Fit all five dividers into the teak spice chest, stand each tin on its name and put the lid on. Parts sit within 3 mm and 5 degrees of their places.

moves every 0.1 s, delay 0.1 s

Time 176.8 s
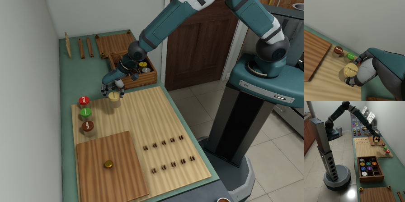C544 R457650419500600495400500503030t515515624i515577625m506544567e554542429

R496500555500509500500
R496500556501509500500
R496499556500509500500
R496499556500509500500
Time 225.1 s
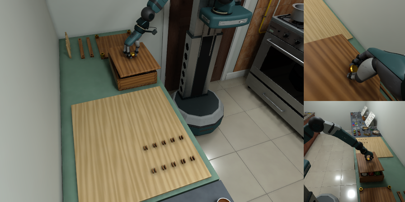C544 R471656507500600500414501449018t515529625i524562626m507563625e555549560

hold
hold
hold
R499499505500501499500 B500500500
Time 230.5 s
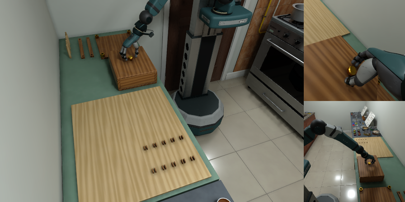C544 R468660512501600498410500456050t515514624i524579625m506579625e551553561

R514457508i500517500
R526460515501499500500
R533465518502498500500m500503500
R534468518502498500500
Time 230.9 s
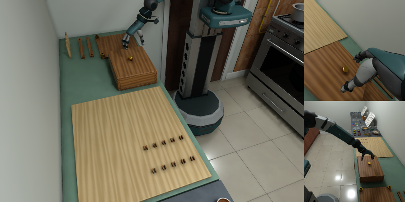C544 R478641518501600499411500454090t515494624i524599625m506599625e564536568

R528475515501498500500
R520483511501499500500
R511491506
R504497502
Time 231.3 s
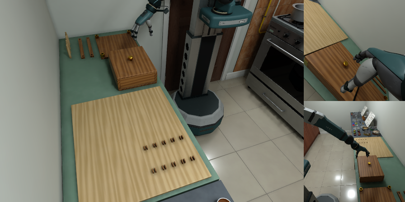C544 R487633523500600500412500453090t515494624i524599625m506599625e573527573

hold
R500500500
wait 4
R500500501
hold
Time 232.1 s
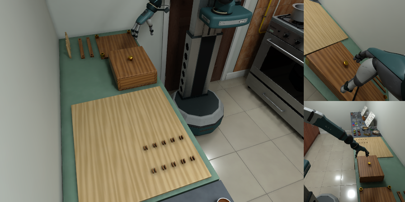C544 R487633523500600500412500453090t515494624i524599625m506599625e573527573

hold
hold
hold
hold
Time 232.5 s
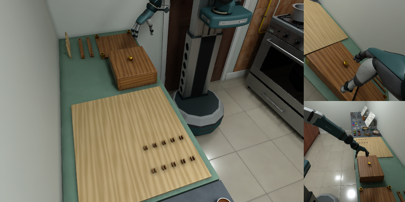C544 R487633523500600500412500453090t515494624i524599625m506599625e573527573

hold
hold
hold
hold
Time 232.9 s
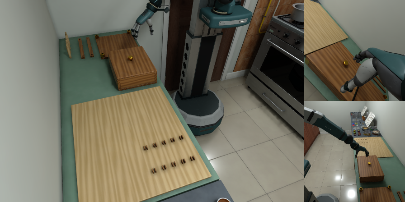C544 R487633523500600500412500453090t515494624i524599625m506599625e573527573

done
